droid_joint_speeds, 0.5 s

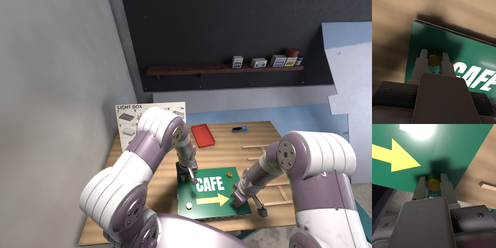R joints -14 13 40 117 0 10 -38, 316 -125 80, 0 0 -100, 78 -62 0, 26. L joints -11 6 55 100 1 20 39, 349 132 79, 0 -1 -100, 49 -87 0, 26. Torso joints 736. Base. Camera 18 25 796, 68 23 -70, 32 -95 0

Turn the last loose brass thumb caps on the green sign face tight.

[0.00, 0.02, -0.03, 0.02, -0.01, -0.02, 2.18, 0.83, 0.00, 0.00, -0.01, 0.02, -0.01, -0.03, -2.18, 0.83, 0.000, 0.000, 0.000, 0.000]
